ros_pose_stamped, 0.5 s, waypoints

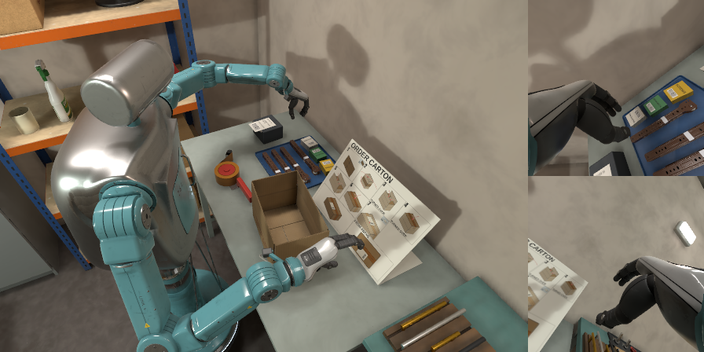R 549 -279 1091, 77 22 -60, 59 13 80, 70, tips 15 4 125, 21 89 125, 4 90 125. L 564 457 1010, -2 -1 -100, -91 -41 2, 34, tips 15 -22 124, 21 -71 126, 4 -72 126. Base. Camera 321 -707 1795, 6 72 -70, 100 -10 -2
right_pose: {position: {x: 0.5492, y: -0.2786, z: 1.0907}, orientation: {x: 0.552, y: 0.705, z: 0.362, w: 0.259}}
right_gripper: {position: 0.0705}
right_thumb: {thumb_x: 0.0152, thumb_y: 0.0041, thumb_z: 0.1245}
right_index: {index_x: 0.0212, index_y: 0.0895, index_z: 0.1250}
right_middle: {middle_x: 0.0043, middle_y: 0.0897, middle_z: 0.1250}
left_pose: {position: {x: 0.5638, y: 0.4568, z: 1.0101}, orientation: {x: 0.840, y: -0.542, z: -0.005, w: 0.010}}
left_gripper: {position: 0.0342}
left_thumb: {thumb_x: 0.0152, thumb_y: -0.0223, thumb_z: 0.1243}
left_index: {index_x: 0.0207, index_y: -0.0713, index_z: 0.1259}
left_middle: {middle_x: 0.0040, middle_y: -0.0717, middle_z: 0.1256}
base: {forward: 0.0000, left: 0.0000, turn_left: 0.000}

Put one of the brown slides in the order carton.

right_pose: {position: {x: 0.5492, y: -0.2785, z: 1.0910}, orientation: {x: 0.552, y: 0.705, z: 0.362, w: 0.259}}
right_gripper: {position: 0.0707}
right_index: {index_x: 0.0212, index_y: 0.0893, index_z: 0.1250}
right_middle: {middle_x: 0.0043, middle_y: 0.0904, middle_z: 0.1257}
left_pose: {position: {x: 0.5636, y: 0.4574, z: 1.0102}, orientation: {x: 0.840, y: -0.542, z: -0.004, w: 0.009}}
left_gripper: {position: 0.0346}
left_thumb: {thumb_x: 0.0153, thumb_y: -0.0220, thumb_z: 0.1248}
left_index: {index_x: 0.0206, index_y: -0.0715, index_z: 0.1259}
left_middle: {middle_x: 0.0040, middle_y: -0.0718, middle_z: 0.1256}
base: {forward: 0.0000, left: -0.0001, turn_left: -0.070}
